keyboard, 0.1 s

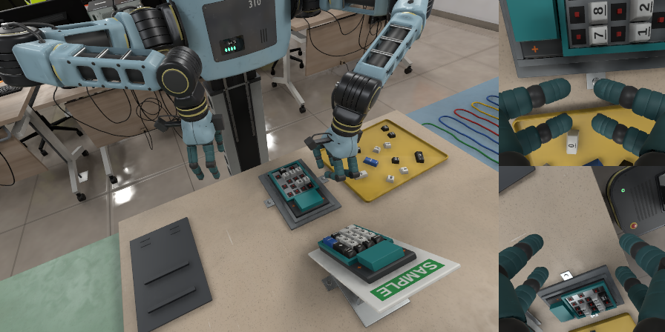R -146 408 425, 0 100 0, 4 0 100, 70, tips 19 -43 131, 19 43 131, -19 43 131, -19 -43 131. L 138 499 431, -17 98 -6, -31 0 95, 17, tips 19 17 109, 19 -16 109, -19 -16 109, -19 17 109. Base. Camera 543, -9 72 69, 99 13 0

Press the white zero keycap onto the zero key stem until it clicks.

L> d13 f6 w2 e1
